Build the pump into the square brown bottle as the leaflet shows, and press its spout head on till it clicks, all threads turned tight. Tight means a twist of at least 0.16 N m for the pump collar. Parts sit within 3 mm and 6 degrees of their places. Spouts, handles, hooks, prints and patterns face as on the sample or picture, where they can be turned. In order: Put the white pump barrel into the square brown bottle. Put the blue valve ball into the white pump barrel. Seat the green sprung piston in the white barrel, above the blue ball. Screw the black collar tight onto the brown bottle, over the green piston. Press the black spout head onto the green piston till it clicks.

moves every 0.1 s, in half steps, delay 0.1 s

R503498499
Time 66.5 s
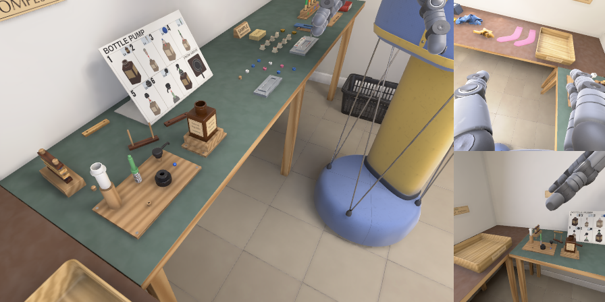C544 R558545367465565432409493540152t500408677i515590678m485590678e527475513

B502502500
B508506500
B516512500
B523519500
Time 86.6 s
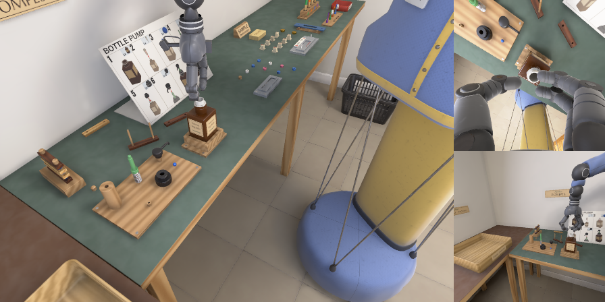C544 R473610430496600496509505599023t500476659i515521660m485521660e491487534

R474462453491532511500t500504500
R473474450491532511500t500499500i500499500m500500501
R472486447491534511500t500502498i500497499m500498499
R470502447489534511500t500502500i500499500m500499500
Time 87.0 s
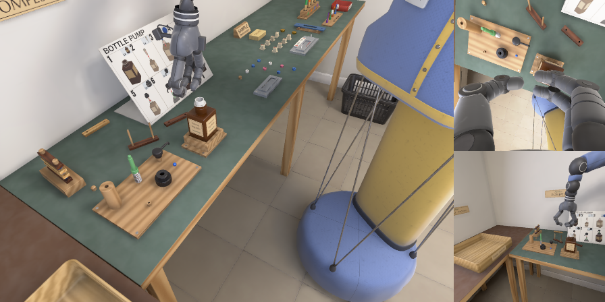C544 R467603420486599492532513594017t500478659i515518660m485518660e490483530

R471516449489532511500t500502499i500498499m500498499
R475530455491532511500t500504499i500497499m500496499e478520459
R480540459491532511500t500501500i500501500m500500501e478524459
R484550465489532506500t500500501i500502501m500501501e479536468
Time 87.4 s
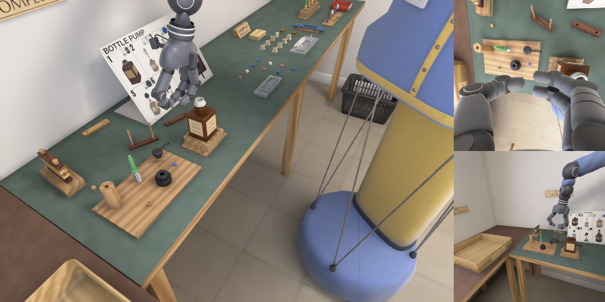C544 R460608409476597490553522582011t500482657i515515659m485515659e486486521

R486558471487532501500
R488562478487534499500
R490564483488534497500m500501500
R495566487488532497500
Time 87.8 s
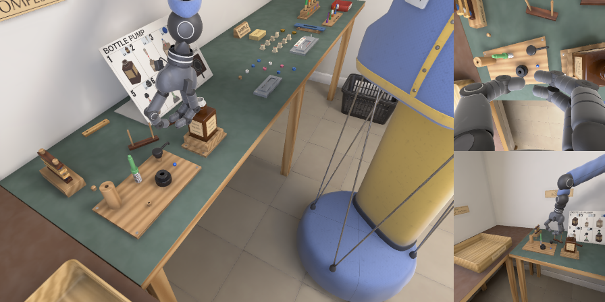C544 R457622403473596488571528564013t500481658i515517660m485517660e481494514

R496566490488532497500e485554494
R499566491487534499500e487552495
R500564494487534499500e489554495
R502562496488530497500e491556501
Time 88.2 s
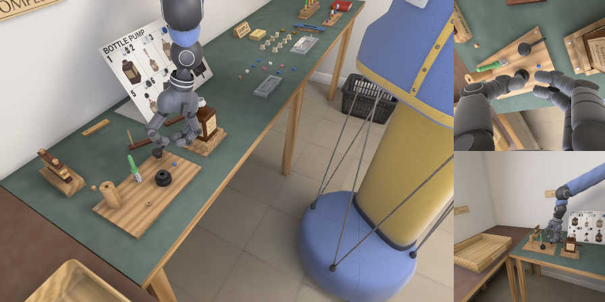C544 R455637401472595487585531542014t500481658i515517660m485517660e478505511

R501554498490526498500e493548501
R503538499494518500500
R503522499496512500500
R503508499
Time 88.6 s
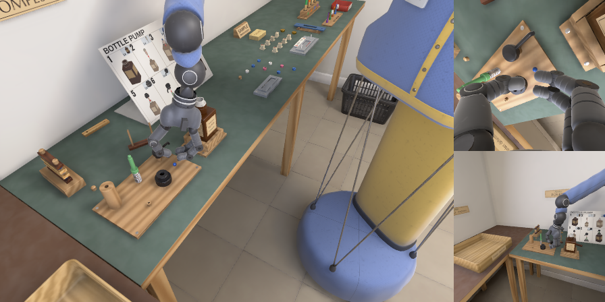C544 R455647401471595486591532525014t500481658i515517660m485517660e476514509

hold
hold
hold
R503500499502500496500
R501504498504500491500
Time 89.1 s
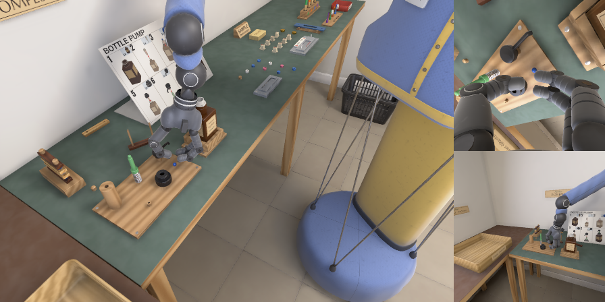C544 R455648401470594486592532523014t500481658i515517660m485517660e476515510

R499512497509500484500
R497518497512500477500
R496520494516500472500
R498522495516500472500
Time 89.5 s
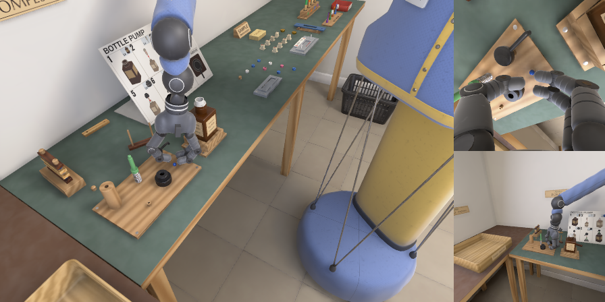C544 R455652401484598492595517525014t500481658i515517660m485518660e475516505

R499522497512500477500
R500520500509500484500
R502518501506500491500
R503516499
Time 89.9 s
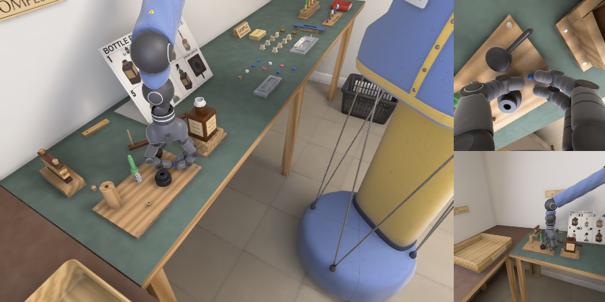C544 R454657400500600500597500525014t500481658i515517660m485518660e473519496

R503508499
hold
hold
Rt500505500i500495500m500495500
hold
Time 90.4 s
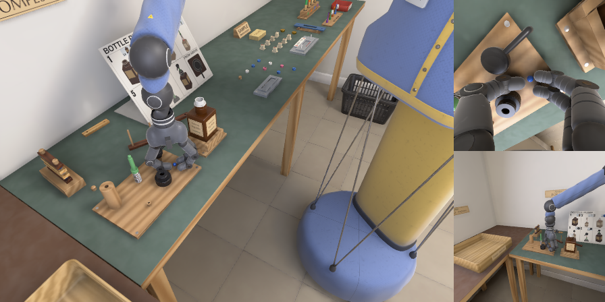C544 R455659401501600501597499525013t500481658i515517660m485517660e473521494

hold
Rt500503500i500496500m500496500
Rt500498501i500500501m500496501
Rm500496500
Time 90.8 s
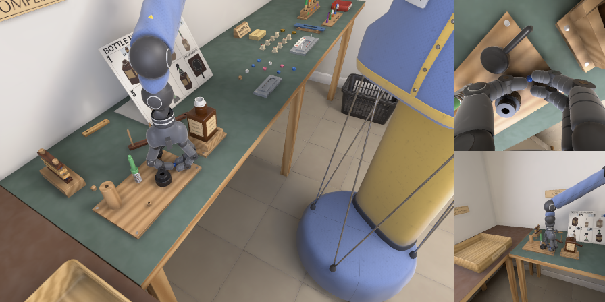C544 R455659400501600501597499525004t500486658i515513660m485512659e473521494

Rt500499500m500499500
Rt500502499i500499500m500501500
hold
hold
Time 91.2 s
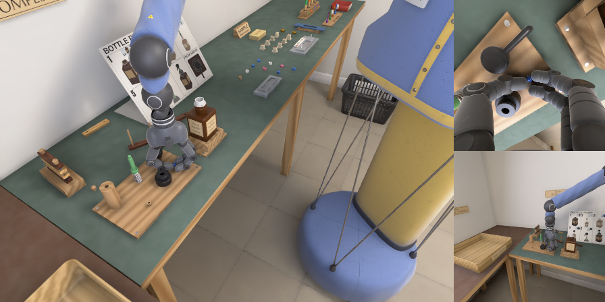C544 R455659400501600501597499525003t500485658i515512660m485509659e473521494

R503488499e501492498
R503474499499500502500t500501500
R504446500496500509500i500498499m500499500
R509424506491500516500
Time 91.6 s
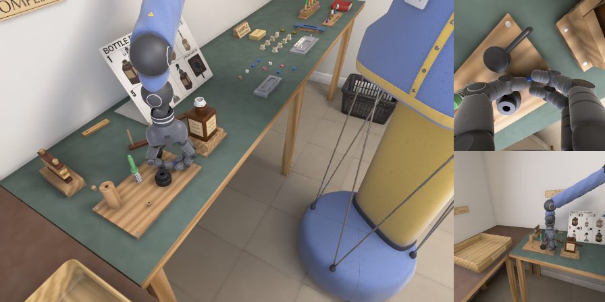C544 R455656400500600501597500525003t500486658i515513660m485510660e473519494

R516406515489500521500
R521404522490500524500e520444567
R529406529490500524500
R535410536492500520500
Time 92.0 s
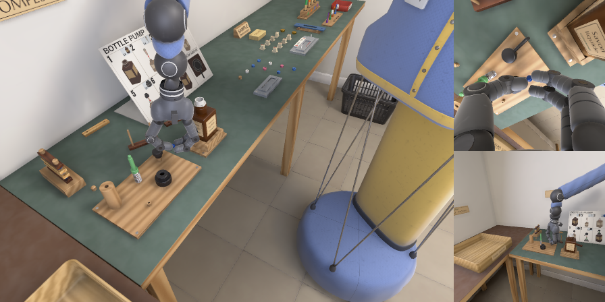C544 R456638403485599494596516525002t500486658i515512660m485509659e477508507

R539418548498500506500
R540426555505500489500
R543436563509500478500i500498499e527462550
R548452567512500475500
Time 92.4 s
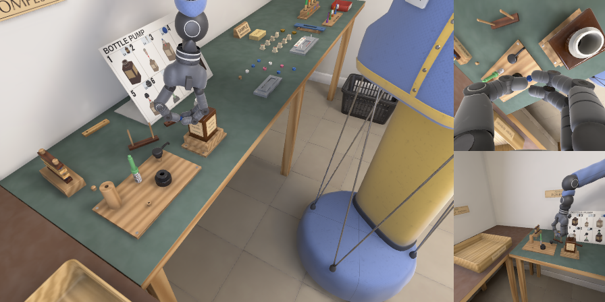C544 R464621414479597491594522524002t500486658i515512660m485509659e483499523

R548472567512500475500
R546492562511500479500
R531508541509500484500
R514518519506500490500
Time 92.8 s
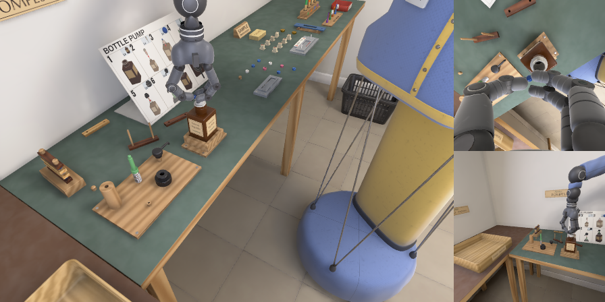C544 R474614428495600498597505525002t500486658i515512660m485509659e487495532

R505514504503500493500
R503504499502500496500
hold
hold
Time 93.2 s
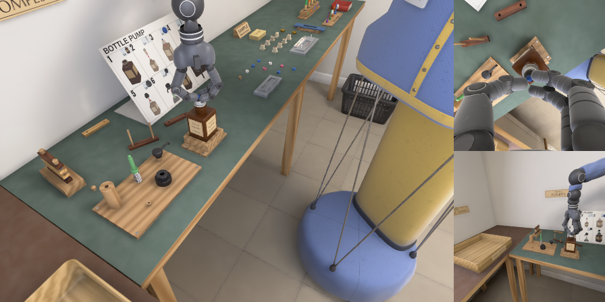C544 R475617431500600500597500525002t500486658i515512660m485509659e487496533

hold
hold
Ri500499500
Rt500501500i500499500
Rt500498500i500502500m500502500
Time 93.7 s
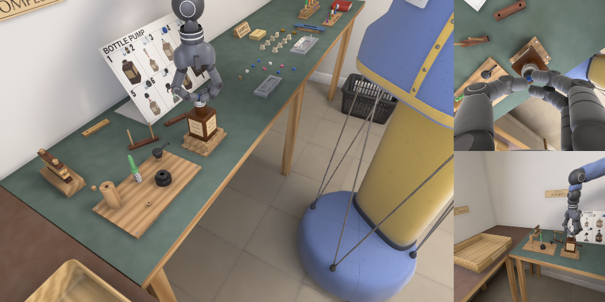C544 R475617431501600500597499525002t500486658i515512660m485509659e487496532

Rt500497500i500503500m500503500
Rt500495500i500504500m500505500
Rt500493500i500507500m500509500
Rt500495500m500508500
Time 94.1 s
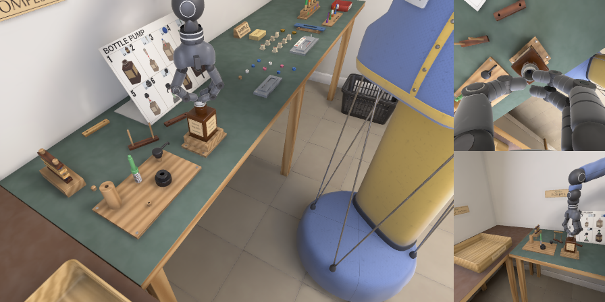C544 R475617431501600500597499525008t500483658i515515660m485512659e487496532

hold
Rm500503501
hold
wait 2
R501488498499502502500
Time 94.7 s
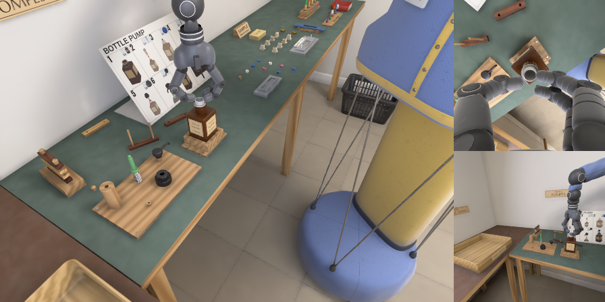C544 R475617431501600500597499525020t500478658i515521660m485520660e487496532

R496480494498508506500
R482476480494514509500e504492506
R466478467491520511500e501494498
R452486454489526515500e494502489
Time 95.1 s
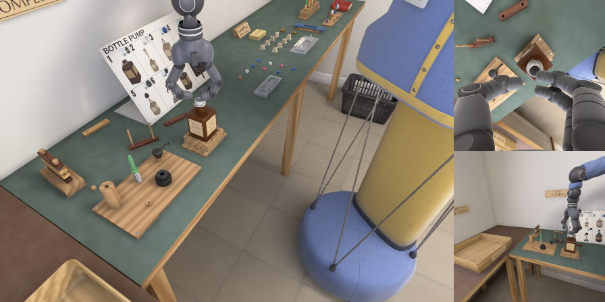C544 R472614428496600497598504518020t500478658i515521660m485520660e488495533

R447498450489528517500e489514485
R443506449488528519500e487516479
R445510449486528518500e486518475
R444512447486530518500
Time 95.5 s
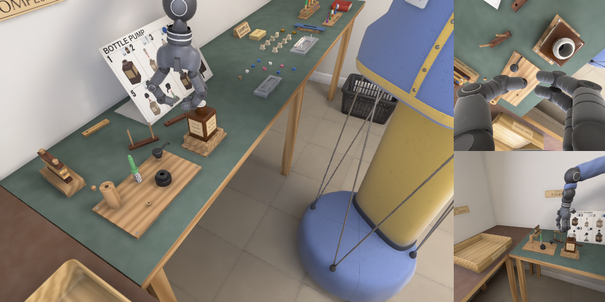C544 R461614419485599492599515499020t500478658i515521660m485520660e485496528

R442516446487530516500
R437520442485530509500
R434524440486532503500e479534457
R430528439485532500500e479532450
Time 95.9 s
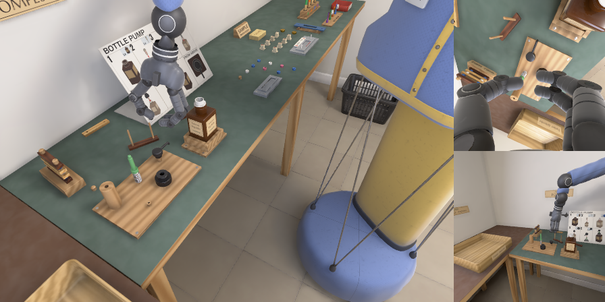C544 R446618405473595487593523472020t500478658i515521660m485520660e481500520

R432528440485532500500
R439528447487530499500
R448524453487526499500
R464520466491518501500
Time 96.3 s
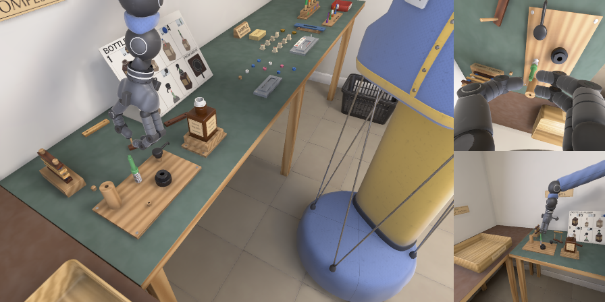C544 R432625393472595485585517450020t500478658i515521660m485520660e477507508

R480514479493512501500
R493504491
hold
hold
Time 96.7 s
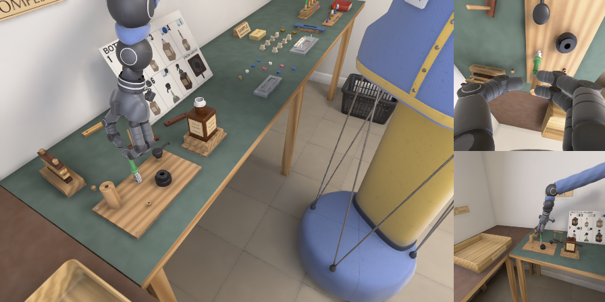C544 R427628389470594483581515443020t500478658i515521660m485520660e475511504

R503498499
R503500499
R505506498
R510516497
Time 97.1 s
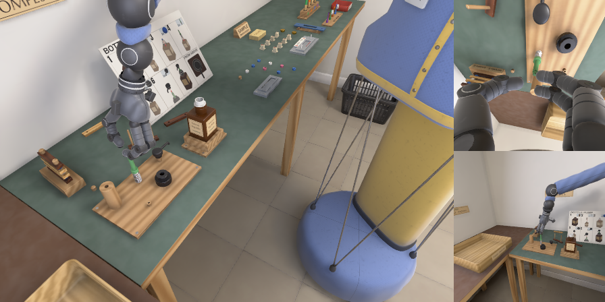C544 R427628389470594483581515443020t500478658i515521660m485520660e475511504

R512528498502500501500e497514492
R512536498e496518490
R507534499e496524494
R504528500e497522497
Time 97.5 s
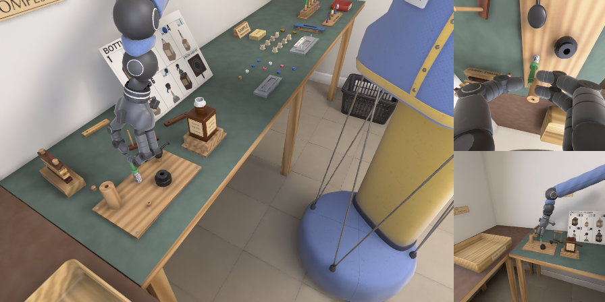C544 R429635389470594484581516443020t500478658i515521660m485520660e475514503

R504520500
R503514499
R503506499
hold
